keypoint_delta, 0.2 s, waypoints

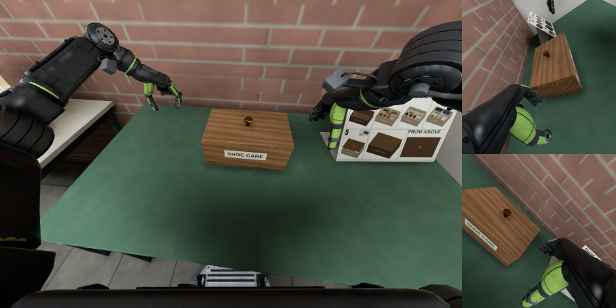R 243 268 318, 3 100 0, -2 0 100, 96, tips 15 -11 123, 21 105 124, 4 106 126, -13 107 122, -28 104 102. L -234 306 501, 0 100 0, -94 0 -33, 60, tips 15 -9 124, 23 -84 125, 7 -84 125, -10 -40 66, -21 -39 60. Base. Head 0 49. Camera 528, 0 75 66, 100 0 0

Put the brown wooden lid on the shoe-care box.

R514498488496500500502500500t500500500i500501500m500500500r500500500l500500500 L500500500496500499505500502t500500500i500500500m500500500r500500500l500500500 B500500500
